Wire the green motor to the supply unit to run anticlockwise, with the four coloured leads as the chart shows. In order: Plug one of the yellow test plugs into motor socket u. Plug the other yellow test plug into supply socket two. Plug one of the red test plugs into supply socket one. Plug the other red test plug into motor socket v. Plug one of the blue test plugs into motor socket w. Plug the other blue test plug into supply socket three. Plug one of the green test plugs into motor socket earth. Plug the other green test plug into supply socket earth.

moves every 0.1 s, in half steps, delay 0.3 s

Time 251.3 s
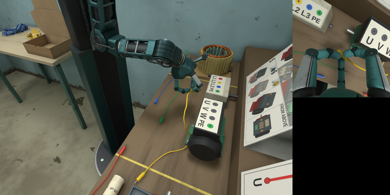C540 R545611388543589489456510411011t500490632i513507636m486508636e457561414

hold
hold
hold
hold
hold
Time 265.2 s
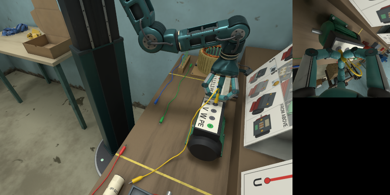C540 R561605365477585452461447425010t500489633i512507634m488507634e504556396

hold
hold
hold
hold
hold
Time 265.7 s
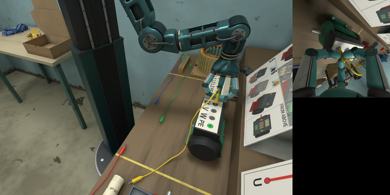C540 R561605365477585452461447425010t500489633i512507635m488507635e504556396

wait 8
R500500500515500492500t500501499i492496495m508496495
R500500500529500486500t500505497i488493491m512493491
R500502500523500489500i487493490m513493490
R500506500511500496500
R502510501
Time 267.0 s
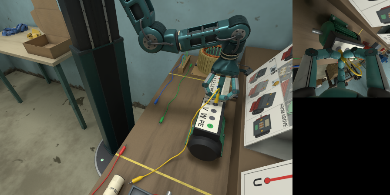C540 R561605365478586455460450423009t500489632i512507635m488507635e504556396

R502510501
R502508501
hold
hold
R500500500
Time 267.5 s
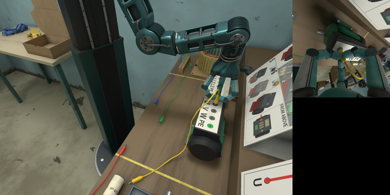C540 R561606365483592464458460418008t500491631i512507634m488507634e503556394

hold
hold
hold
hold
hold
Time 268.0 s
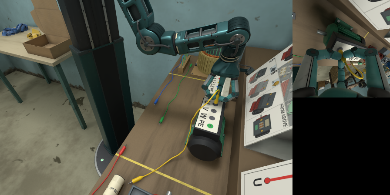C540 R561606365483592464458460418008t500491631i512507634m488507634e503556394

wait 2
Rt500502499i491495493m510495493
Rt500501499i497498498m503498498
Rt500499500i501500500m499500500
Rt500498500i501501500m499501500
R500500500t500497501i502501500m498501500
hold
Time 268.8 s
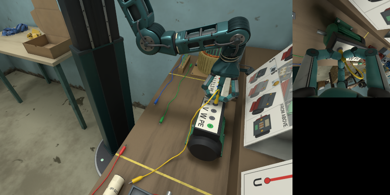C540 R561606365483592464458460418008t500491631i512507635m488507635e503556394

R499500497503502499500
R499500497511514492500
R498498495521524484500t500498500
R496498494526530479500t500497501
R495498491528530480500t500497502i500500501m500500501
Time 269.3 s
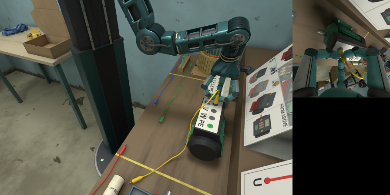C540 R561606365483592465458461418013t500489632i514508635m486508635e503556393

R495500493527530482500t500498502
R496498494524528483500t500500504i499499502m501499502
R497500496514518489500t500502503i497498501m503498501
Rt500503502m504498500
Rt500504501i496497500m505497500
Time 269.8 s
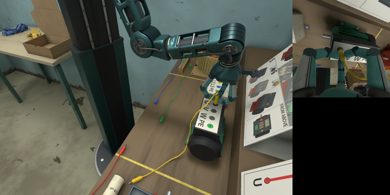C540 R561605364492599489434487426015t500486633i514508635m485508636e497557390

Rt500499500i496497500m501500500
Rt500500499i499499499m501499499
Rt500506495i492495493m509495492
Rt500512491i486492487m516491486
Rt500511493i487492489m514492488
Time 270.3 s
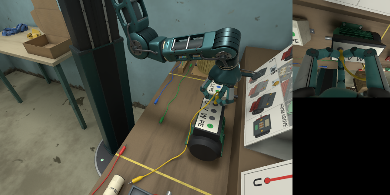C540 R560605364496600496428494431009t500488637i511507637m488507637e495558389

Rm513492490
hold
R502500501t500510493
R504502502
R501510503
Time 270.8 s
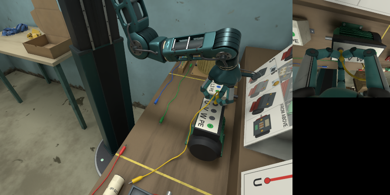C540 R561606364496600496428494431008t500488636i510506636m489506636e495558389

R501518503
R499524502t500511492i486492488m515491487
R499528502t500512492i484491487m517490486
R497528501t500513491i482490485m519489484
R497524501
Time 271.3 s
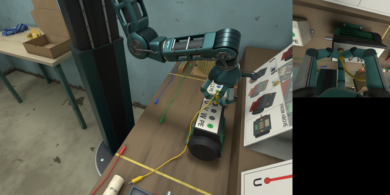C540 R561606364496600496428494431008t500489635i510506635m489506636e496558390

R497520501502500501500
hold
hold
R498508499t500509494i487492490m514492489
R498498499t500503498i496497497m505497497
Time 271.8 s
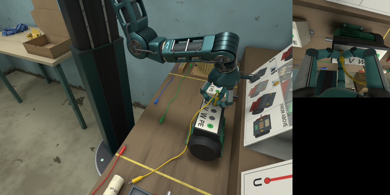C540 R561608364497600496428495431008t500489634i511506635m489507636e495558390

R498496499t500499500i501500500m499500500
Rt500498500
R498498499t500498500i502501500m498501500
R498494499t500498500i502501500m498501500
R501466498t500493501i506503500m495503500
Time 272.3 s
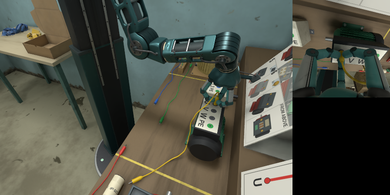C540 R561608364496600496428495431008t500489635i511506635m488507636e495558390

R501434498t500490500i507504500m494504500
R496406496496504494500t500492500
R485400495491508487500t500496501i503502501
R470416488483516476500
R456446481476524468500
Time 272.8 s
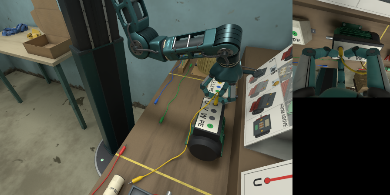C540 R561601364497600496428495431021t500481636i516509636m484509636e496558389

R442476474470532461500
R432498466468538460500
R421520457468548466500
R413538450471556477500
R408556446479560492500
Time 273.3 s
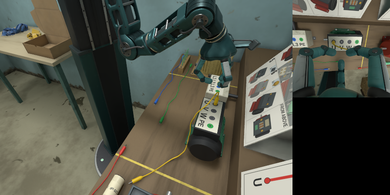C540 R553583359518596479417503444029t500477637i519511637m481511636e483562396

R406568442488564505500
R410578442496566518500
R416580443503564526500
R422582446509562531500
R424586447515560532500
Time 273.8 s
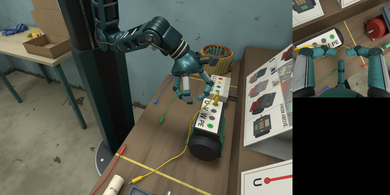C540 R531593346514586451401509487029t500477637i519511637m481511636e460561416

R428590451516556530500
R431592455514550527500
R444586464506538519500
R458576473502526510500
R472560484500514504500
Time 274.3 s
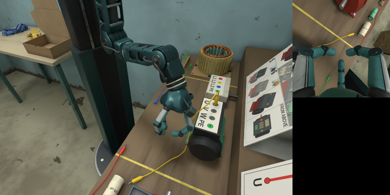C540 R510614333468588464409483539029t500477637i519511637m481511636e468563409

R484544492499506502500
R493526496
R496512498
hold
hold
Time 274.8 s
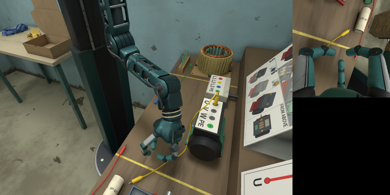C540 R499632327453585476422473556029t500477637i519511637m481511636e474563402

hold
R487510487499498502500
R472520471499494502500
R463526462498492499500
R461524461498492499500
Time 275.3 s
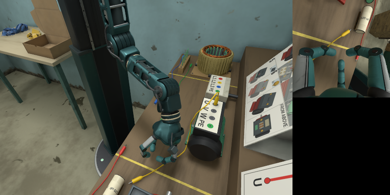C540 R499633326453585475422473556029t500477637i519511637m481511636e474563402

R461526461500492500500
R464526464500492500500
R471530472
R478536482
R484532488
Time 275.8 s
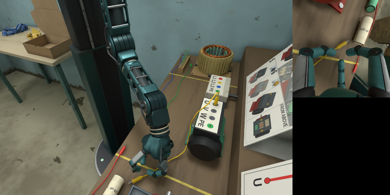C540 R489640316455585472418473551029t500477637i519511637m481511636e475563398

R487524494t500504500i497499500m502499500
R493514496t500506500i496497500m504498500
R498510499
Rt500504500i495497500m504498501
Rt500504500m504498501
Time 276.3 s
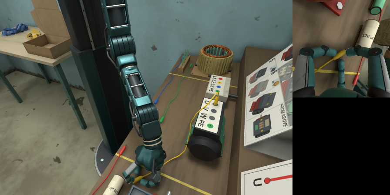C540 R484647312455585471418474550026t500479637i518511637m481511636e476562392

hold
Rt500501499i497499498m502499499
Rt500503498i495497497m505497497
Ri495497497
Rt500503498
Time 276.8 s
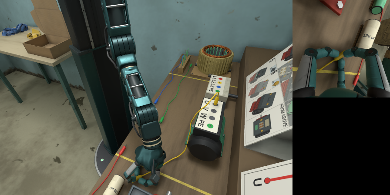C540 R484648313455585472417473550014t500485637i513507637m486508636e476562392

hold
R498502499t500503498m506497497
R500486500t500505497i496498498m508495495
R504466504
R516438517497500501500i497499499
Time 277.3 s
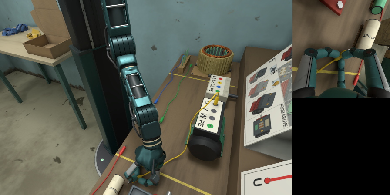C540 R484648313455585472418473550010t500486636i509505634m486508636e476562392

R529418532496498500500t500504498i500500502m506496496
R548410552496492498500t500505497i500500501m507495495
R563414567498480499500i499499501m508494494
R568424574505460503500t500506496i498499500m508494493
R568438574511440505500m508494493
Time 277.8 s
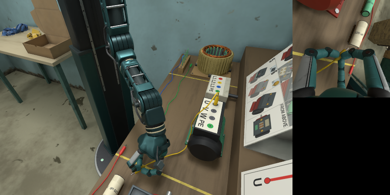C540 R489634317456584469417475549008t500486636i507504633m487507636e473563400

R562452569511430505500m508493493
R557464561510428507500i499499500m508493492
R552472557509426509500m508493492
R550474553509426509500m508493492
R547478550506426510500t500506495m508493492
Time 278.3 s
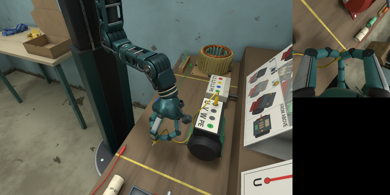C540 R505617334471585457405471508008t500486636i507504633m487507636e466562412

R546480547505426512500i499499501m508492492
R544482546505428513500m508492492
R542482545505428513500i500499501m508492492
R541484544504428515500m508492492
R541484543501428516500m508492491
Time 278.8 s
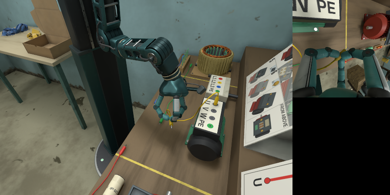C540 R518611347494586449423463447008t500486636i507504633m487507636e462562414

R542486541498428517500t500507495i500500501m508492491
R540488540497430519500m508491491
R540488542494430517500i500500502m508492492
R539488544489430513500m508492492
R539490544483430507500t500506495i501500502m508491491
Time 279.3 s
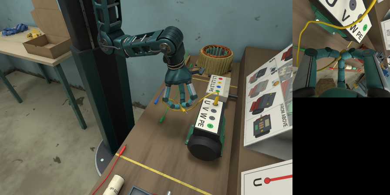C540 R529607359514586451476455414008t500486636i507504634m487507636e464562410

R540490542478432505500m508491492
R538492541474432503500m508491491
R538492541474434503500m508491491
R536492540471434504500m508491491
R535492537470436507500m508491492
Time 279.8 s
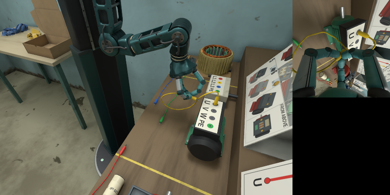C540 R540604370536581454533443425008t500486636i508504634m487507636e466563407

R536494536468436511500m508491492
R536496536467436513500i500499501m508491492
R534496535467438517500m508491492
R534496535466440519500m508491492
R536496536464440523500i499499500m508491492
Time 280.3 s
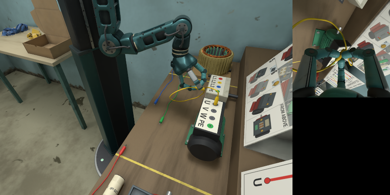C540 R550602380556573461569432473009t500486636i509505635m487507636e465563406

R536496536463442524500i499499500m508491492
R537496538462444528500m508492492
R540498540461446530500m508492492
R543498544460448532500i499499500m508492492
R545500544459450533500i499499500m508492492
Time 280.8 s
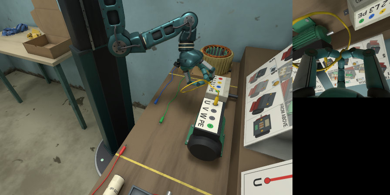C540 R559601389561573470579448534009t500486636i509505635m487507636e472563405

R546502547458450531500i499499500m508492492
R547504550458448526500t500506496i499499500m508492492
R545506549457446519500i493496494m509495494
R547508550458444513500
R550514552458442508500
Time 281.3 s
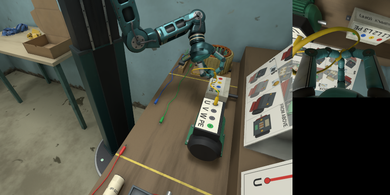C540 R570601401554578469560490579009t500486636i509505635m487507636e487561410

R553522555460444509500
R552534557468458506500t500507496i497498499
R550544553480472504500
R539550539491486500500
R524548523
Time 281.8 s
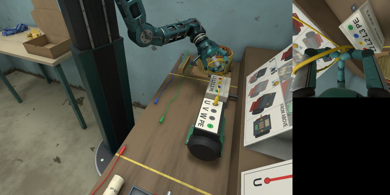C540 R583605415561573468515529594006t500486636i505503631m487507636e493559417

R512540512
R504530506502500501500i498499501m508495495
R501518503t500505497i500500502m507496496
Rt500506497
R500502500m507496495
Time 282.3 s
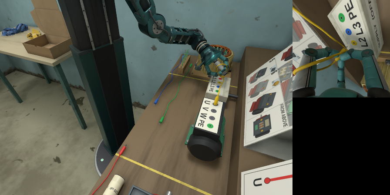C540 R591616422563571468507536593006t500486637i505503631m488507637e504554425

Ri499500501
hold
hold
R499484497
R495468493
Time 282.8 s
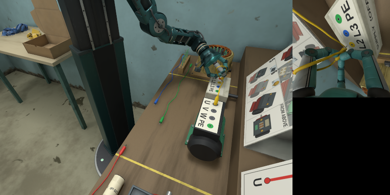C540 R591618422563571469507535593006t500486637i505503631m488507637e505553426

R486452482
R476444472t500507495i498499500m508495494
R462442459503504499500t500508495
R450448448508510497500t500509494i497498499m510494492
R442460440519526494500
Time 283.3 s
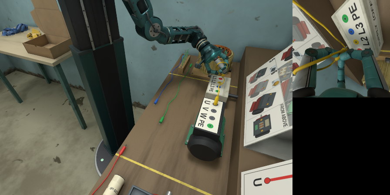C540 R589611420563571469506535593006t500486637i505503632m488507637e501556423

R443472443529542492500
R450482448534552490500
R455488456537554489500
R460494458537554487500
R461496461537550485500
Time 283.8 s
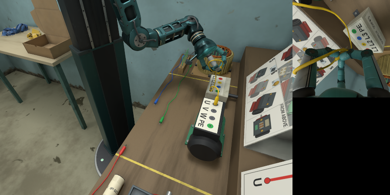C540 R576600407559574468528519594005t500486637i504502631m488507637e488561413

R461498461538546477500
R459500462539544470500
R460502464537546469500
R465502467535546470500
R470502470534546472500
